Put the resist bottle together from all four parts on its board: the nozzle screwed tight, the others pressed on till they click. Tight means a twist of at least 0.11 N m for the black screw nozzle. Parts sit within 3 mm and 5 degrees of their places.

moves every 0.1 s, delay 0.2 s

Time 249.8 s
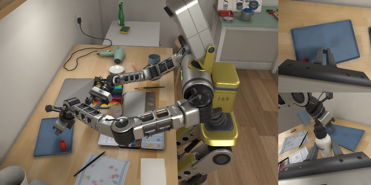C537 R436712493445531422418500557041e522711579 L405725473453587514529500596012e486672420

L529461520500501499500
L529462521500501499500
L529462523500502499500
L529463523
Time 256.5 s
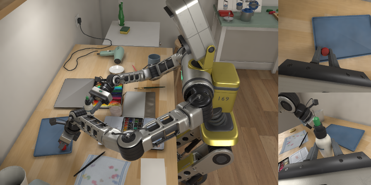C537 R436712493445531422418500557041e522710579 L412730455452587509519500598024e493673404

hold
L504491501
L510480504500501500500e502489493
L515468511500503500500e501483493
L518463517500503499500
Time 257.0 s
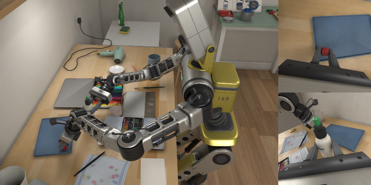C537 R436712493445531422418500557041e522710579 L412729455452587509519500598024e493673403

L518462523500503499500
L517462526500503500500
L516463529500503500500
L516463530500503500500
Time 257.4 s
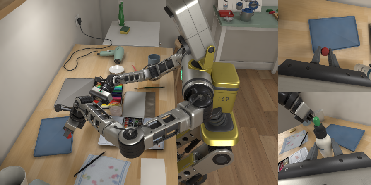C537 R436712493445531422418500557041e522711579 L419714462453587511523500597024e493666401

L516465531500503500500
L516465531500503500500
L515465532500503499500
L515466532500503499500
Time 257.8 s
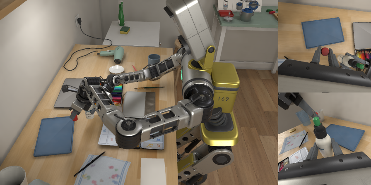C537 R436712493445531422418500557041e522711579 L426698474453587513528500596024e490659406

L516468533500503500500e494480522
L516473533500503501500e495481522
L513485527500503500500
L509498519500503500500
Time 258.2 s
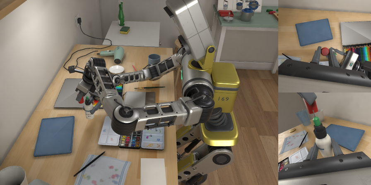C537 R436712493445531422418500558041e522711579 L433684488454588515532500595024e487652415

L505503509
L502502503
hold
hold
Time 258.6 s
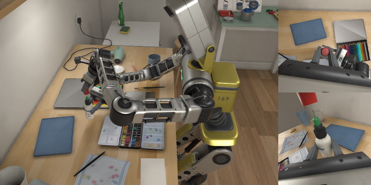C537 R436712493445531422418500557041e523710579 L437681497454587517535500594024e486649421

L499508500
L499516500
L500520500
L500519500
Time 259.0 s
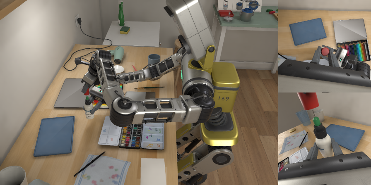C537 R436712493445531422418500557041e523710579 L437683497454587517535500594024e486650421

L500517500
L500515500
L500512499
L500510499
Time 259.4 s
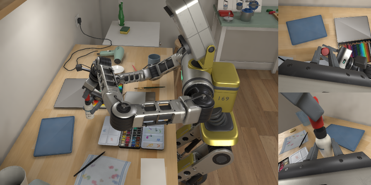C537 R436712493445531422418500558041e523710579 L437691497454587517535500594024e486654420

L500507500
L500505500
L500499500
L500494500
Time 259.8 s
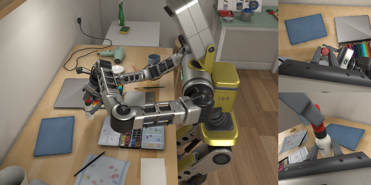C537 R436713493445532422418500558041e523710579 L437693497454587517535500594024e486656420

L500494500
hold
hold
L500499500500500500520
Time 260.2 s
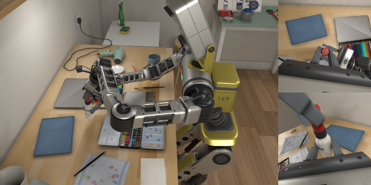C537 R436711493445530422418500557041e522710579 L437691497455587517535500594024e486655420

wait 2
L500500500
L500499500
L503492498
L508483497500500500503
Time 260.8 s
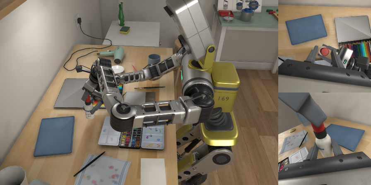C537 R436712493445531422418500557041e523710579 L437691497455587517535500594044e485655420

L513472495
R498499499500501500500 L517465494500500500503
R490499496500503500500 L518462494
R479500492500505500500 L517464494e506479494
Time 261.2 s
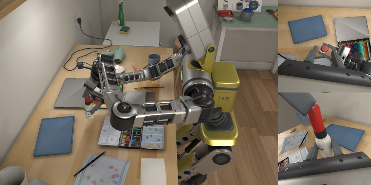C537 R436712493445531422418500557041e523710579 L440684496454587517535500594047e486651419

R466500488500507500500 L513471495
R457500484501509500500 L510479496
R453500482501511500500 L505489498
R453500483500511500500
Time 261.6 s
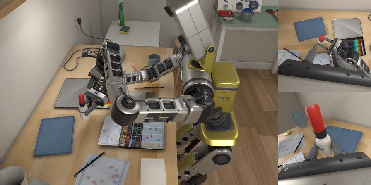C537 R428712490440531426422500563041e518709572 L447670493454587517535500594049e488643416

R456504485499510500500
R462510487499509501500
R477519492500506501500
R491524497
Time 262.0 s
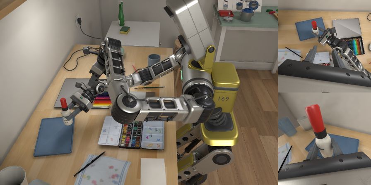C537 R408713483431532435432500573041e508703555 L449667492454587517535500594049e489642416

R497521500500501500500
R499514500500501500500
R500507500
hold
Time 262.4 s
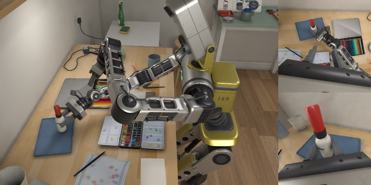C537 R402721480427531439436500577041e506700547 L449667492455587517535500594049e489642416

hold
hold
R500500500500500500521
hold
hold
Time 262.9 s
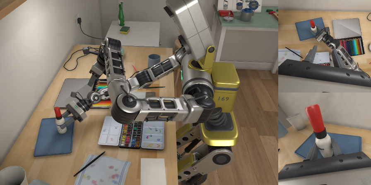C537 R402723480427531440436500577041e506701547 L449667492455587517535500594049e489642416

hold
R503498503
R509493507
R515487512500500500504
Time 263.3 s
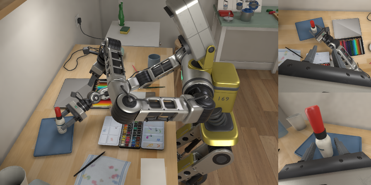C537 R402723480427531440436500577062e506701547 L449667492455587517535500594049e489642416

R521481517
R525479521500500500503
R526477522
R523480519
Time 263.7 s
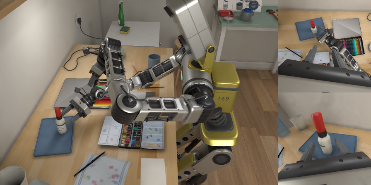C537 R408718485427531440436500577066e510706555 L449667492455587517535500594049e489642416

R517485514
R510491508
R504496503
R501499500500499500504
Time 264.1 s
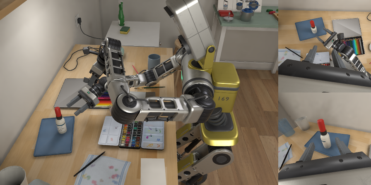C537 R418709493426531440437500577069e516711565 L449667492455587517535500594049e489642416

hold
R500500500500500500497
hold
hold
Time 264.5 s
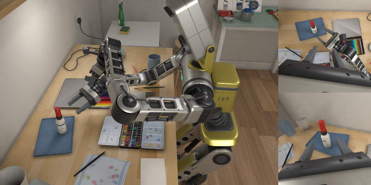C537 R419708494427531439436500577073e517711566 L449667492455587517535500594049e489642416

hold
hold
hold
hold
